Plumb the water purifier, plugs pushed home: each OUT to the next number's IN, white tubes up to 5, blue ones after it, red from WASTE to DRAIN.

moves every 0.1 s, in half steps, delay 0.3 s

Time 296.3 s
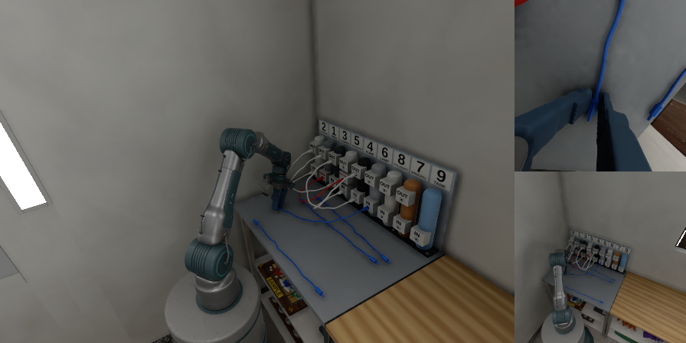C528 R497708547479596479431471434016e472592493

R499502499
hold
hold
R500494497
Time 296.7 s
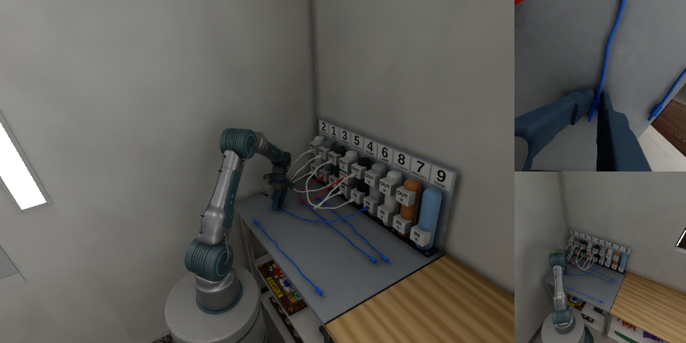C528 R497708547479596479431470434013e472593493

R500482497
R500458497
R499434496
R501410493500502500500
R503394489500504500500
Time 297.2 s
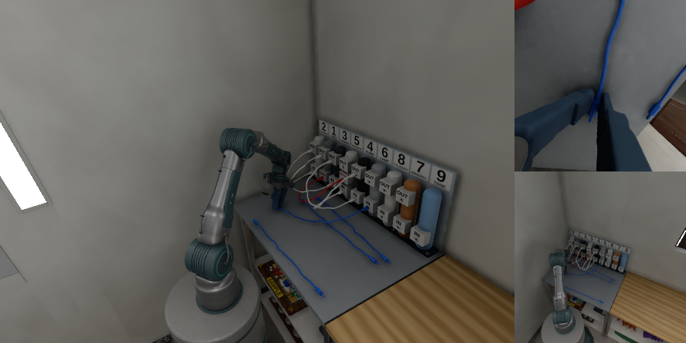C528 R497706547479595479431470434012e472592493

R504388484500506500500
R505394474500510500500
R512420451499520501500
R518446425499528502500
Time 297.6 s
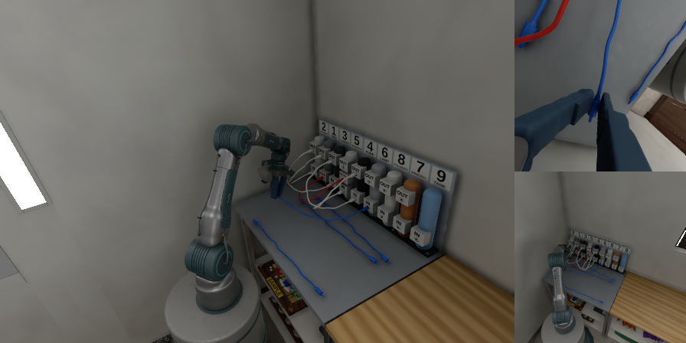C528 R497687546479596480430471435012e468586486

R524472404499536502500
R528484395500540500500
R537480413499544502500
R545464442499548502500
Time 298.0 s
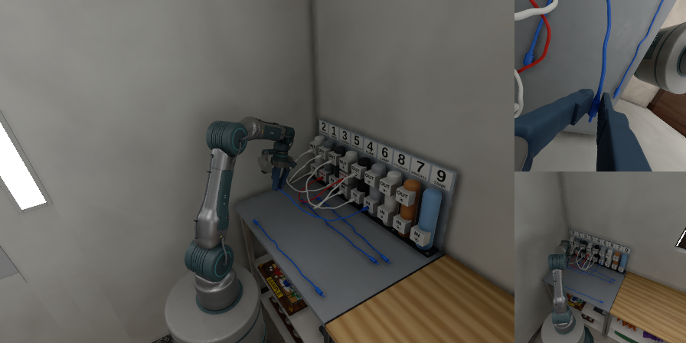C528 R500672534475595484420470447012e466579475

R560444481498556504500
R568430510499562504500
R574432528499566506500
R576442534500570506500
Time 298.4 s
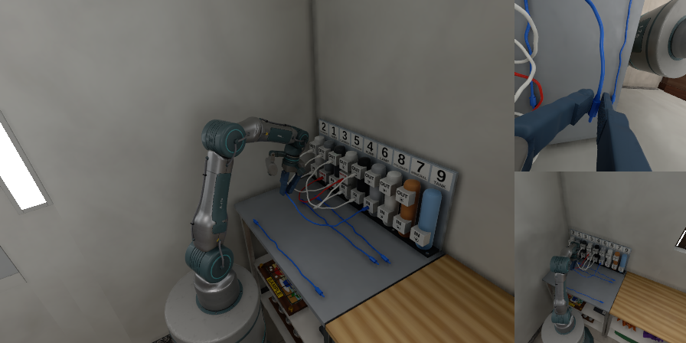C528 R509667519470595493408469477012e465574462

R576462534500570504500
R575480533501570504500
R576492534501570504500
R580498533504570503500
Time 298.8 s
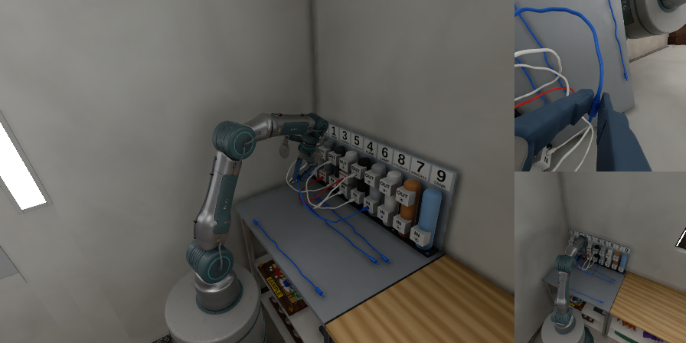C528 R525654524466594509409465523012e472576461

R579498535506570501500
R581502534504566502500
R580512534504554501500
R580526534504540501500
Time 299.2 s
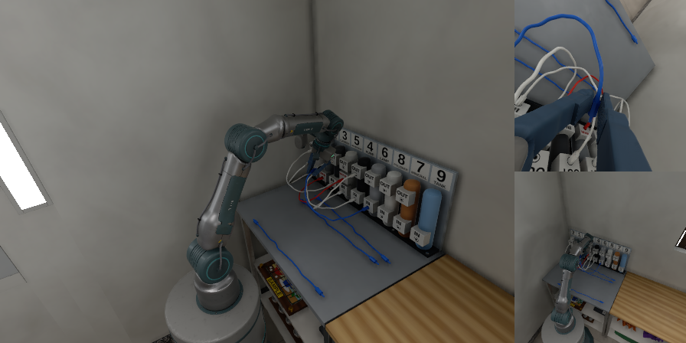C528 R541653532472593526433462564012e481580463

R569534530503524499500
R555534524
R537524515
R523512508
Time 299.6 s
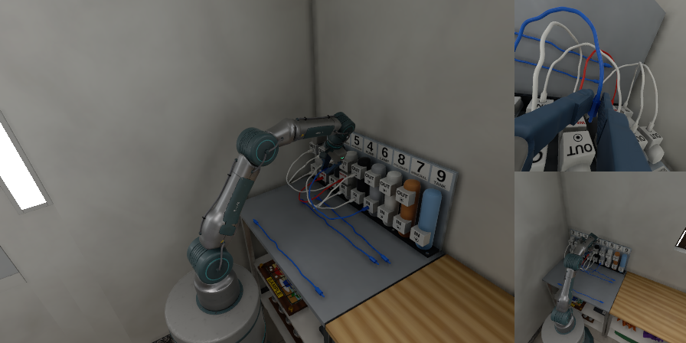C528 R558656539482591536461459583012e489586465

hold
hold
hold
hold
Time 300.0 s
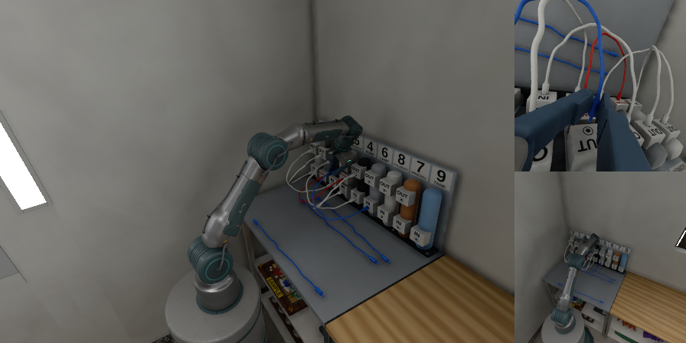C528 R566661542483591537462459583012e496593469

hold
hold
R498498499
hold
hold
R498496499
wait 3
R507496503499500502500
